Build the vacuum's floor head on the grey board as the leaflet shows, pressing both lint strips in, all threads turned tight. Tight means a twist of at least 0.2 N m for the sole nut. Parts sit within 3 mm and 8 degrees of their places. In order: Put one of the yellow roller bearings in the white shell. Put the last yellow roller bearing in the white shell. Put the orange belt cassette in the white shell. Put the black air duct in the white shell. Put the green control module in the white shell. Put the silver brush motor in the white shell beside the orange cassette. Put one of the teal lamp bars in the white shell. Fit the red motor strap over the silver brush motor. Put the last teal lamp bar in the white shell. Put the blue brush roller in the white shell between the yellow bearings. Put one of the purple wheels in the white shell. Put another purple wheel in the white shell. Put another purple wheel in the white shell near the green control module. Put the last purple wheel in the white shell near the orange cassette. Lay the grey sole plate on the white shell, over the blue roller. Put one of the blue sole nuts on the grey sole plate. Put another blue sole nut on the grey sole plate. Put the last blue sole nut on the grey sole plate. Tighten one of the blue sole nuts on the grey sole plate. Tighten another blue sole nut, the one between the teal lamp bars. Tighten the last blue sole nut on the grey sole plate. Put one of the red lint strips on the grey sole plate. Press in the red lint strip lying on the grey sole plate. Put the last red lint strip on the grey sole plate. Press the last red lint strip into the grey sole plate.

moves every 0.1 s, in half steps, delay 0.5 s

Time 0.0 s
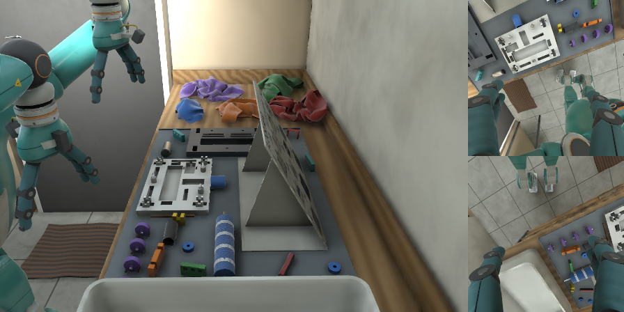C529 R424595385500600501539499592126t500425646i512574647m488574647e400549315 L434570459500600500461500408126t500575645i512426647m488426647e416548522

hold
B500501501
B500505505
B501510509
B501514514
B501519519
B501523523
B501527526
B501530529
B501532531
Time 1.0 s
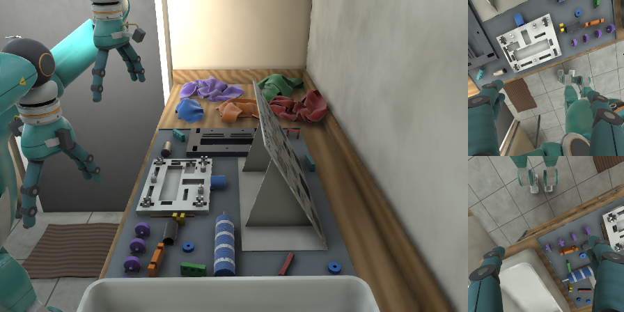C529 R425595388500600501538499593126t500425646i512574647m488574647e402549318 L434570462501600500463501407126t500575645i512426647m488426647e415548524

B501534533
B501536535
B502536536
B502537537
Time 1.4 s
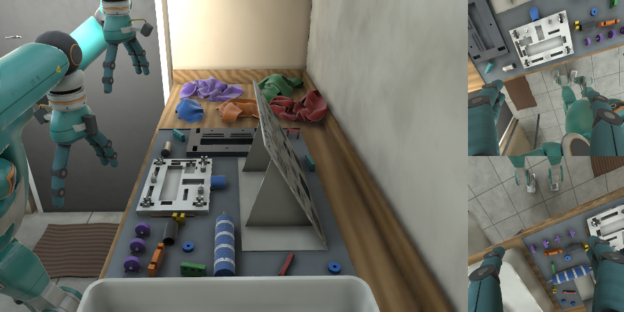C529 R431595403500600501531499595126t500425646i512574647m488574647e413549332 L435570478500600500469500405126t500575645i512426647m488426647e412548539

B501536536
B501535535
B501534533
B501532531
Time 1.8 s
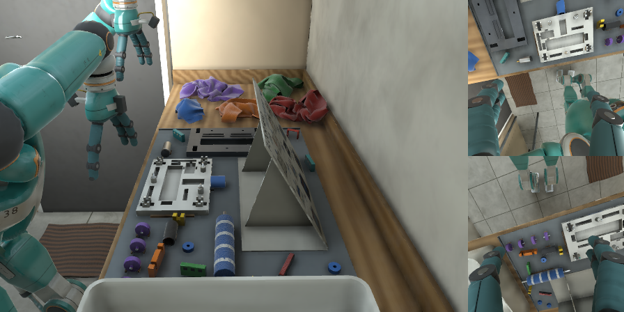C529 R437595427500600501522499598126t500425646i512574647m488574647e426549353 L434570501500600500479500402126t500575645i512426647m488426647e404548559

B501529528
B501525525
B501521521
B501517517
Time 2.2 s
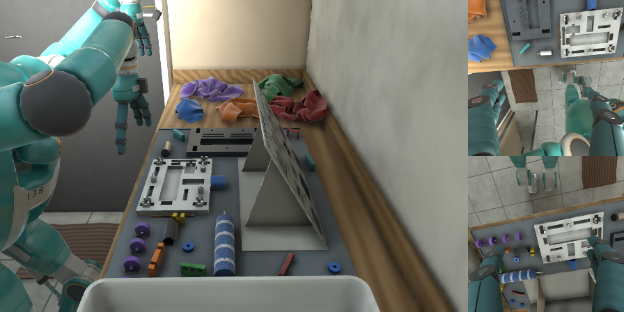C529 R442595453500600500511500599126t500425646i512574647m488574647e439549378 L430570526500600500490500401126t500575645i512426647m488426647e394548581

B501513513
B501509509
hold
hold
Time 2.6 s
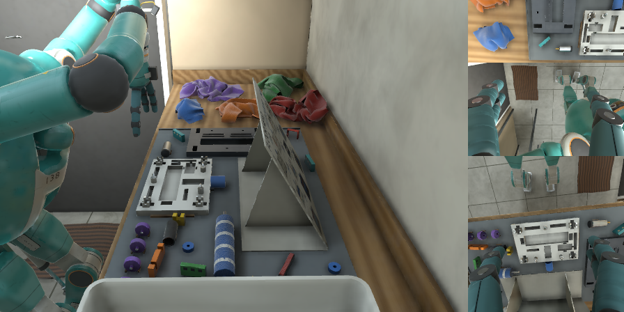C529 R443595474500600500502500600126t500425646i512574647m488574647e447549400 L425570546500600500498500400126t500575645i512426647m488426647e384548597

hold
hold
hold
R500492502t500502500i500498500m500498500 Lt500497500i500503500m500503500
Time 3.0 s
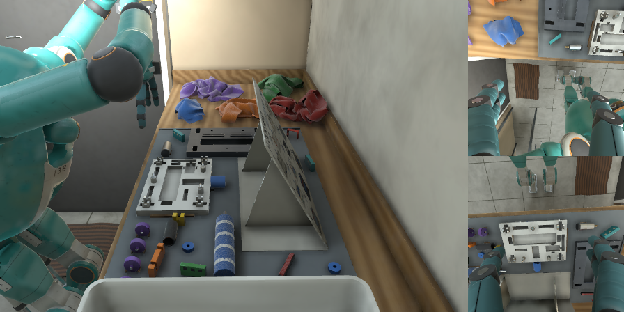C529 R443595484500600500498500600126t500425646i512574647m488574647e450549410 L422570555500600500503500400126t500575645i512426647m488426647e379548604

R500486498t500511500i500489500m500489500 Lt500489500i500511500m500511500
R504488491500508500500t500512500i500488500m500488500 Lt500488500i500512500m500512500
R508494481500516500500t500510499i500489499m500489499 Lt500490500i500511500m500511500
R512504472500524500500t500507499i500490499m500490499 Lt500492500i500511500m500511500
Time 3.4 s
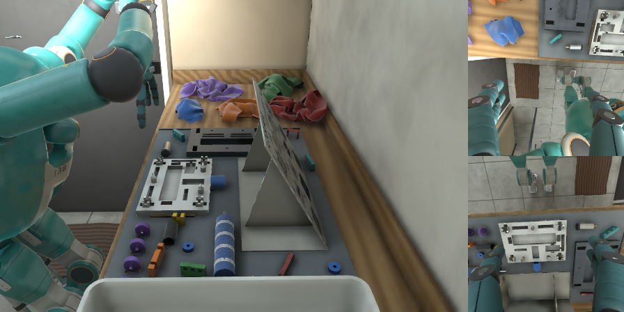C529 R443595483500600501498499600126t500425646i512574647m488574647e450549410 L422570555500600500503500400126t500575645i512426647m488426647e379548604

R514512462500530500500t500506500i500489500m500489500 Lt500494500i500511500m500511500
R518514455500536500500t500506500i500488500m500488500 Lt500494500i500511500m500511500
R521516449500540500500t500506500i500487500m500487500 Lt500494500i500511500m500511500
R521516449500542500500t500508500i500488500m500488500 Lt500493500i500511500m500511500
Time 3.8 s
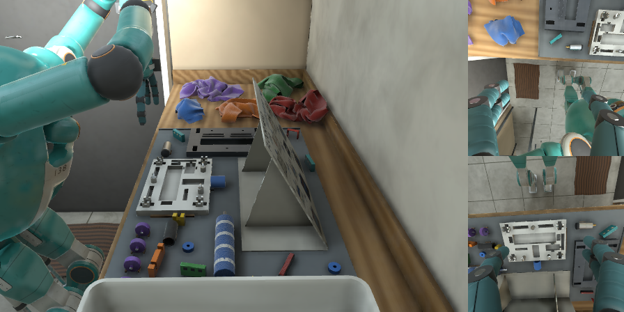C529 R443593483500600501500499600113t500434646i512564647m488564647e449548409 L422570555500600500503500400113t500566646i512436647m488436647e379548604

R521516449500542500500t500508500i500488500m500488500 Lt500492500i500511500m500511500
R521516449498542500500t500509500i500488500m500488500 Lt500492500i500512500m500512500
R522518447498542500500t500509500i500488500m500488500e484500452 Lt500491500i500512500m500512500
R522518447500542500500t500509500i500495500m500495500 Lt500491500i500505500m500505500
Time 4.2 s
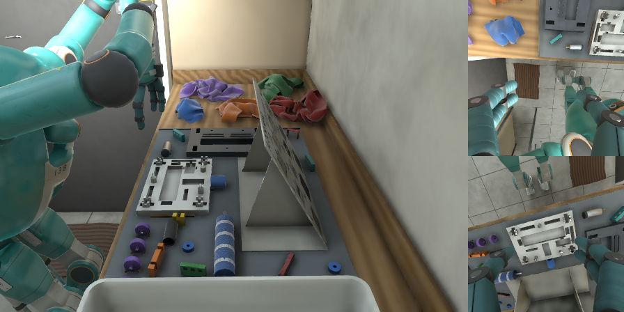C529 R446595475500600501522499598092t500443646i512551647m488551647e449549401 L422570555500600500503500400091t500557646i512449647m488449647e379548604

R521516449500542500500t500509500i500495500m500495500 Lt500491500i500505500m500505500
R521518449500542500500t500512500 Lt500489500i500503500m500503500
R521520451500542500500t500503500 Lt500497499i500504499m500504499
R519522451500542500500t500513497i500489497m500489497 Lt500487497i500512497m500512497
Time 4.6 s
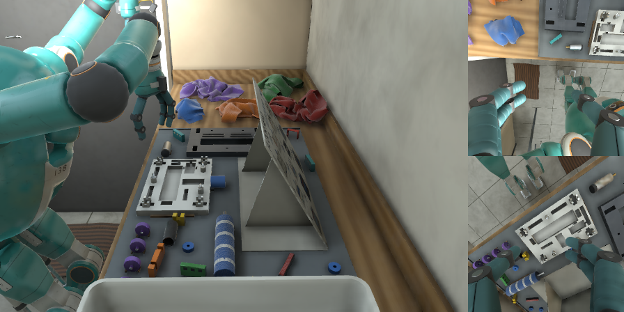C529 R451598464500600500552500586068t500452646i512537647m488537647e447550390 L422570555500600500503500400070t500548646i512462647m488462647e379548604

R519524451500540500500t500502500i500499500m500499500 Lt500497500i500501500m500501500
R518530453498538500500t500513497i500492498m500492498 Lt500487497i500508498m500508498
R519534457498538500500t500499501i500505501m500505501 Lt500501501i500495501m500495501
R517536461500536500500e484508472
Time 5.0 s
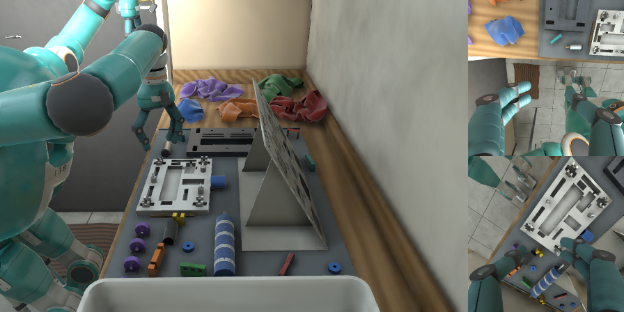C529 R457602453500600500576500565049t500463646i512529647m488529647e443551379 L422570555500600500503500400051t500537646i512469647m488469647e379548604

R514538464500532500500
R512540472500528500500
R509542477500524500500
R508538483500520500500
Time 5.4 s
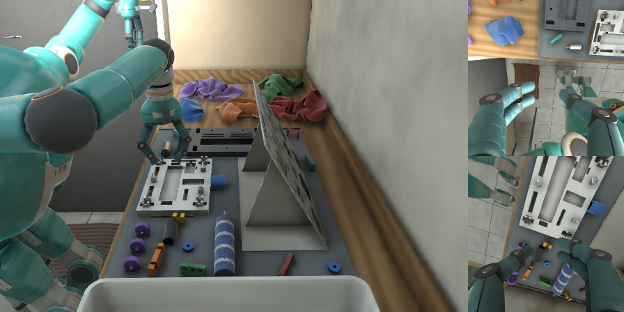C529 R461608442500600500592500538035t500472645i512524646m488524646e440554371 L422570555500600500503500400036t500528645i512475646m488475646e379548604

R504536489500516500500
R502534492500514500500
R501530496500512500500
R500526498500510498500
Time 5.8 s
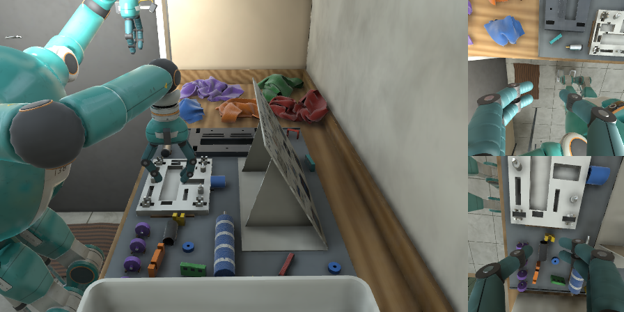C529 R465616435500600500599500514040t500470645i512528646m488528646e437557366 L422570555500600500503500400041t500530645i512471646m488471646e379548604

R500524498500508498500
R500518500500504500500
R500514500
R500510500
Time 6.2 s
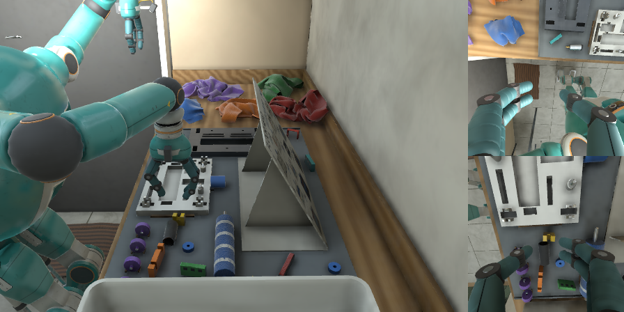C529 R466625432499600500600501501041t500470645i512528646m488528646e436561364 L422570555500600500503500400042t500530645i512471646m488471646e379548604

R500508500
hold
hold
hold
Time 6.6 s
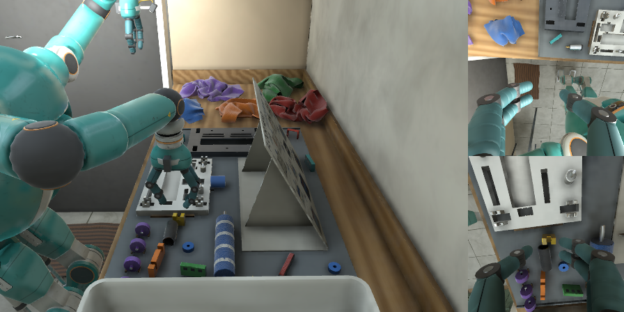C529 R466630432500600500600500495041t500470645i512528646m488528646e437563363 L422570555500600500503500400042t500530645i512471646m488471646e379548604

R504514501
R508528502500502500500
R506532501
R502528500
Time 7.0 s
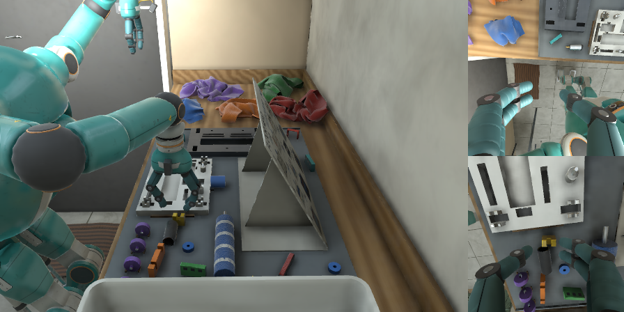C529 R466631432500600500600500495041t500470645i512528646m488528646e437564363 L422570555500600500503500400042t500530645i512471646m488471646e379548604

R500516500
Re500494500
hold
hold
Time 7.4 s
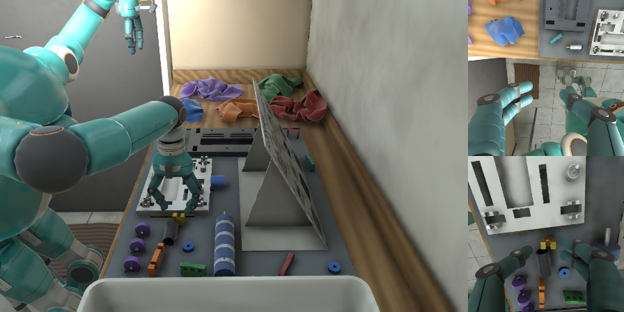C529 R467634432500600500600500494041t500470645i512528646m488528646e437566364 L422570555500600500503500400042t500530645i512471646m488471646e379548604

Rt500504500i500497500m500497500
Rt500512500i500489500m500489500
Ri500489500m500489500
Rt500510500i500489500m500489500
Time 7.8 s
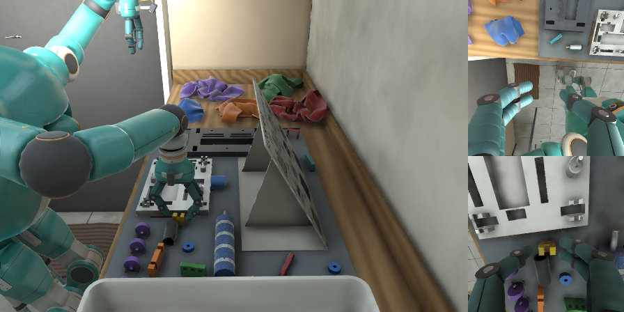C529 R467638432500600500600500494041t500470645i512528646m488528646e438567364 L422570555500600500503500400042t500530645i512471646m488471646e379548604

Rt500502499i500499499m500498499
Rt500506497i500498499m500496498
Rt500509496i500497498m500493497
hold
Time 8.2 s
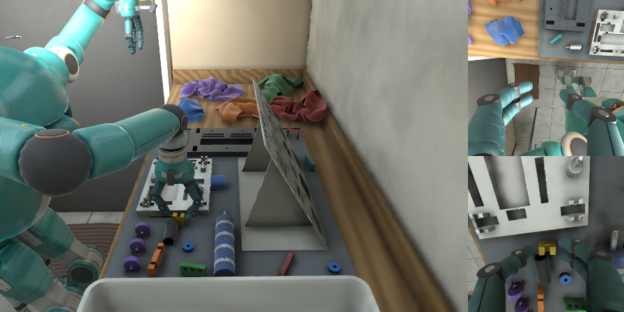C529 R467638432500600500600500494034t500475645i512525646m488525646e438567364 L422570555500600500503500400042t500530645i512471646m488471646e379548604

Rt500505498
Rt500501500i500501501m500494499
hold
hold
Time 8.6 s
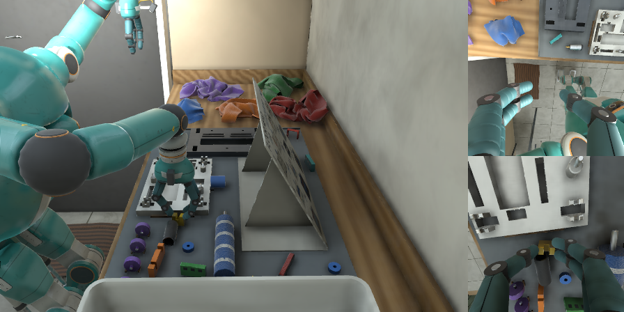C529 R467638432500600500600500494021t500481645i512517646m488520646e438566364 L422570555500600500503500400042t500530645i512471646m488471646e379548604

R500478502500498500500
R496452507
R482438529500496500500t500504499i500499500
R464442552500492500500t500505499i500498499m500498499
R455468564500490500500t500498501i500501501m500502501
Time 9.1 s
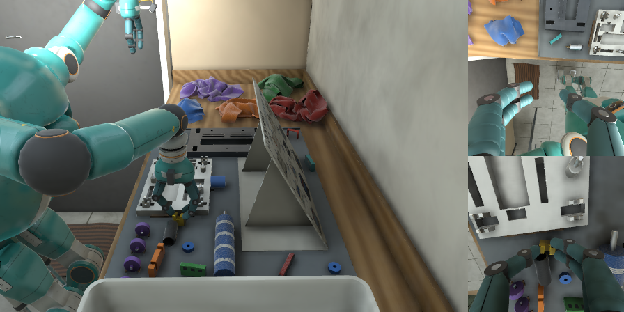C529 R467638432500600500600500494018t500482644i512515645m488520647e438566364 L422570555500600500503500400042t500530645i512471646m488471646e379548604

R456500560500490500500t500501500i500498500m500498500
R471522541t500498502i500500501m500500501
R486530519500498502500t500501500
R494524507t500505499i500497499m500497499e505506505
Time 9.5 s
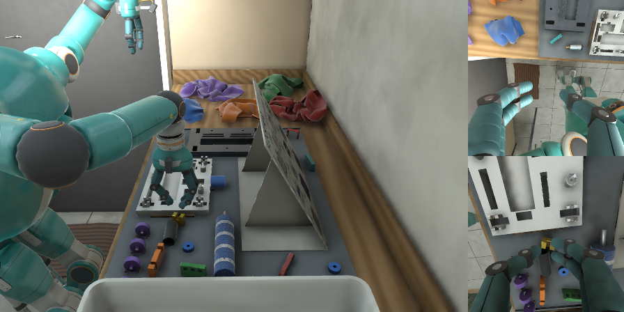C529 R465629435500600500600500496014t500484644i512516646m488515645e438563365 L422570555500600500503500400042t500530645i512471646m488471646e379548604

Rt500501500i500499500m500499500
Rt500504499i500496499m500497499
Rt500497501i500501501m500501501
R500494498t500491501i500507501m500507501
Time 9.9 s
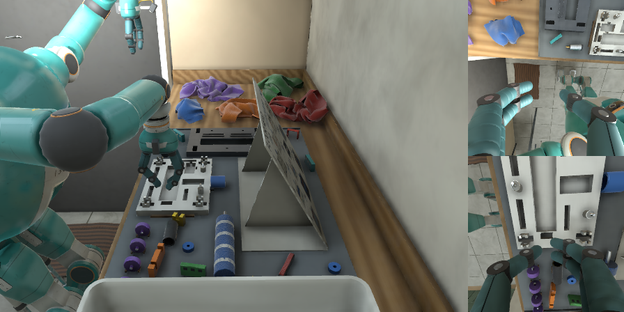C529 R457627446500600500600500502012t500486644i512514646m488514646e443562373 L422570555500600500503500400042t500530645i512471646m488471646e379548604

R503476495500504500500t500482501i500516501m500516501
R512462484500512500500
R531468453500528500500
R544488428500542500500
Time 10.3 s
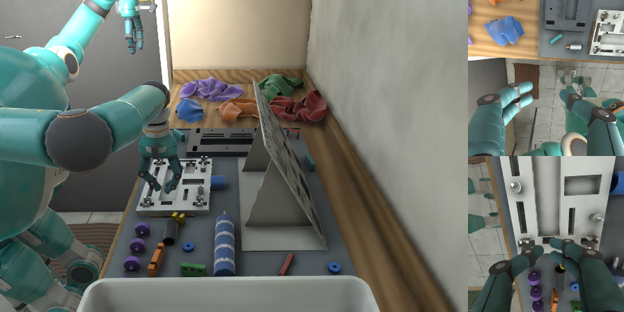C529 R456630447500600500600500502008t500488644i512513646m488513646e444563374 L422570555500600500503500400042t500530645i512471646m488471646e379548604

R544514430500540498500
R532534448498530498500
R518540471498520500500
R506536491500510500500
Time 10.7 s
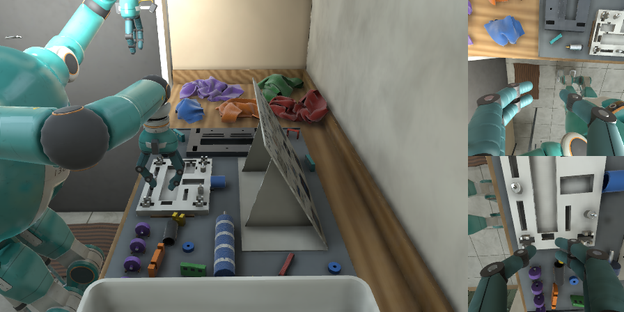C529 R457626446499600500600501498034t500474645i512524647m488525647e442561373 L422570555500600500503500400042t500530645i512471646m488471646e379548604

R500524500
R498512500
R500504500
hold
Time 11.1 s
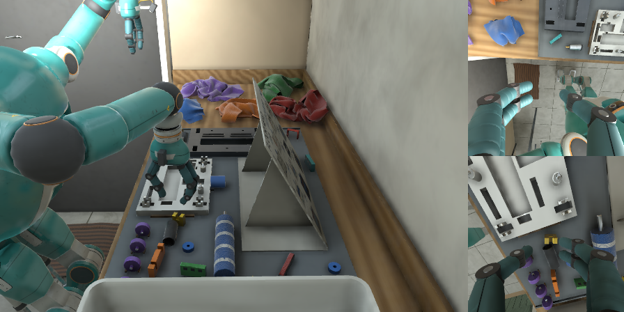C529 R466628432500600500596500471041t500470645i512528647m488528647e437562364 L422570555500600500503500400042t500530645i512471646m488471646e379548604

hold
R500502500
R502514502500496500500e505500507
R502528502500490500500
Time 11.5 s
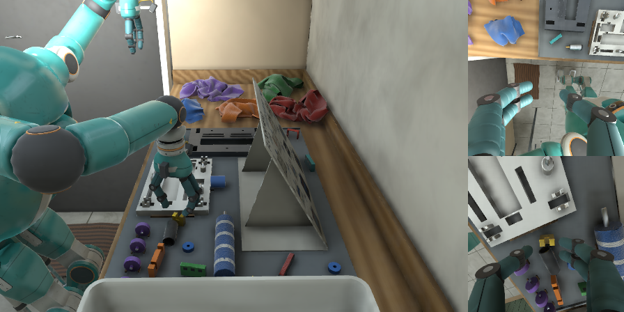C529 R467633431500600500594500467041t500470645i512528647m488528647e437564363 L422570555500600500503500400042t500530645i512471646m488471646e379548604

R502532500
R500528500
R500514500
hold
hold
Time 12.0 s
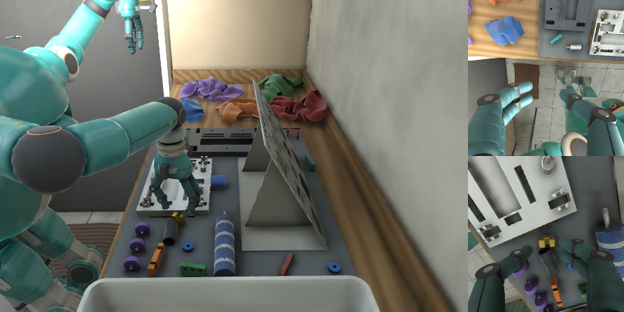C529 R467635431500600500595500468041t500470645i512528647m488528647e437565363 L422570555500600500503500400042t500530645i512471646m488471646e379548604

Rt500503500i500496500m500496500
Rt500511500i500488500m500488500
Rt500511500i500488500m500488500
Rt500511500i500493500m500489500
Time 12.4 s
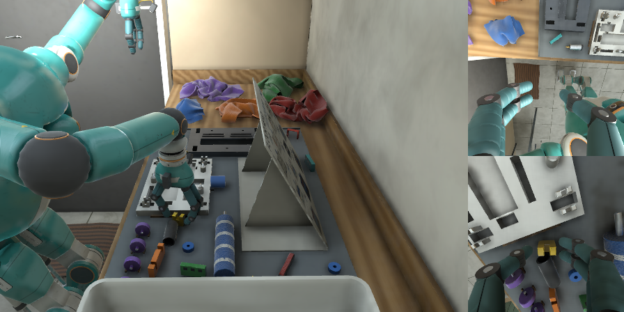C529 R467640431500600500596500471041t500470645i512528647m488528647e438567364 L422570555500600500503500400042t500530645i512471646m488471646e379548604

Rt500502499i500498499m500498499
Rt500506498i500496498m500496498
Rt500510496i500492497m500492497
Ri500493497
Rt500511496i500492498m500491497
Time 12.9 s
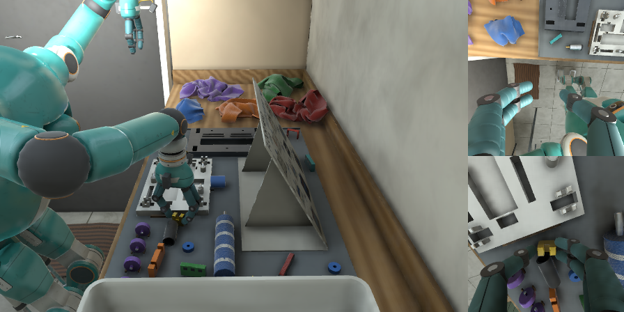C529 R467640431500600500596500471025t500478645i512520647m488520647e438567364 L422570555500600500503500400042t500530645i512471646m488471646e379548604

Rm500490497
Ri500494499
Ri500498500m500489497
hold
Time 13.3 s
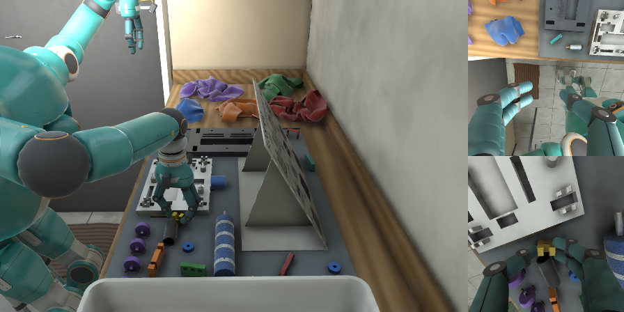C529 R467640431500600500596500471022t500480645i512518646m488519647e438567364 L422570555500600500503500400042t500530645i512471646m488471646e379548604

R500496500
R500476500500498500500t500509497m500488496
R497454505500492500500
R483442529500480500500
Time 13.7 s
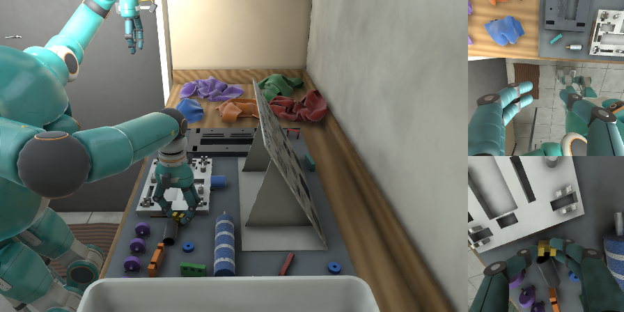C529 R467640431500600500596500471018t500481645i512513645m488520647e438567364 L422570555500600500503500400042t500530645i512471646m488471646e379548604

R468444554500470500500
R461470565500466500500
R462500561500468500500e528498543
R475520542500478500500e521506533
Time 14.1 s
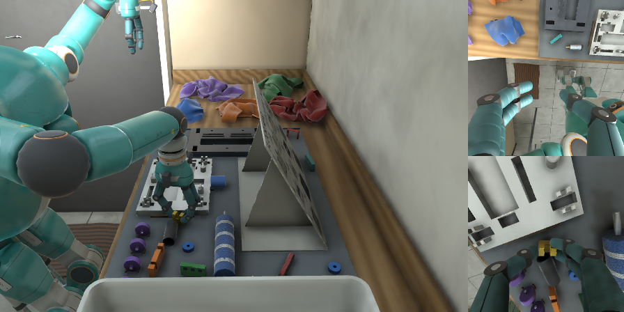C529 R467638431500600500596500471019t500481645i512514646m488520647e437566364 L422570555500600500503500400042t500530645i512471646m488471646e379548604

R488528520500488500500e513514517
R494526507502494502500e505512505
R500518500e502508502
R502508500
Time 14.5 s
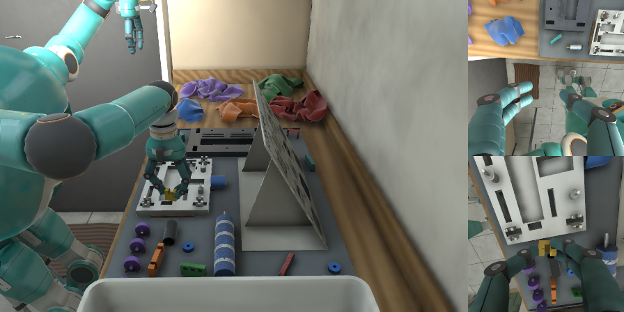C529 R461627441501600500600499491019t500482645i512514646m488520647e440562369 L422570555500600500503500400042t500530645i512471646m488471646e379548604

R500506500
R498504500i500499500m500487495
hold
R500502500
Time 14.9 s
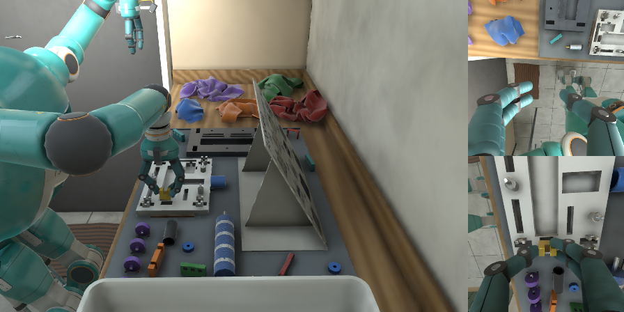C529 R457633446500600500600500503019t500482645i512514646m488520647e443564374 L422570555500600500503500400042t500530645i512471646m488471646e379548604

hold
hold
hold
R500500500501494496500
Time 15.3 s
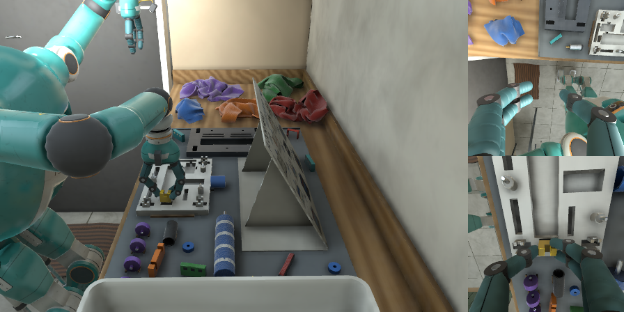C529 R457634446500600500600500503019t500481645i512514646m488520647e443565373 L422570555500600500503500400042t500530645i512471646m488471646e379548604

R500502502502490492500
R500504502501492494500
R500504500
R500504500
